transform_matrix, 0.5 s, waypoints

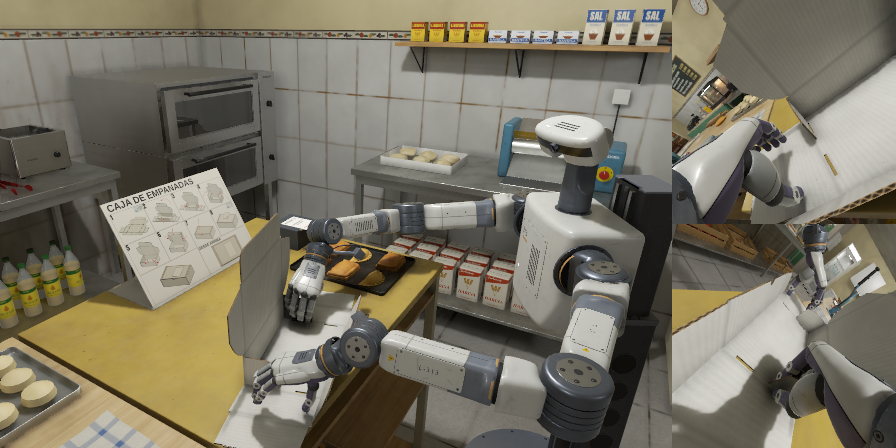R 687 76 900, 22 7 -97, 13 99 10, 0, tips 15 35 123, 22 47 125, 5 47 125, -12 47 121, -27 48 109. L 696 374 915, 26 -4 -97, -95 16 -26, 70, tips 15 -4 124, 21 -89 125, 4 -89 125, -13 -90 121, -28 -91 108. Base. Camera 574 1088 1568, 3 -92 -38, -100 -4 1
right matrix: -0.966 0.133 0.221 0.687 0.150 0.986 0.065 0.076 -0.210 0.096 -0.973 0.900; gripper: 0.000; thumb: 0.015 0.035 0.123; index: 0.022 0.047 0.125; middle: 0.005 0.047 0.125; ring: -0.012 0.047 0.121; little: -0.027 0.048 0.109
left matrix: -0.170 -0.952 0.256 0.696 -0.985 0.165 -0.043 0.374 -0.002 -0.259 -0.966 0.915; gripper: 0.070; thumb: 0.015 -0.004 0.124; index: 0.021 -0.089 0.125; middle: 0.004 -0.089 0.125; ring: -0.013 -0.090 0.121; little: -0.028 -0.091 0.108
base: 0.000 0.000 0.000

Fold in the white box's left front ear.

right matrix: -0.967 0.130 0.220 0.687 0.149 0.986 0.071 0.077 -0.207 0.102 -0.973 0.890; thumb: 0.018 0.060 0.112; index: 0.019 0.032 0.117; middle: 0.005 0.040 0.121; ring: -0.012 0.044 0.120
left matrix: -0.171 -0.943 0.284 0.624 -0.985 0.164 -0.049 0.439 0.000 -0.288 -0.958 0.914; gripper: 0.071; index: 0.022 -0.088 0.126; middle: 0.004 -0.090 0.126; little: -0.027 -0.091 0.108
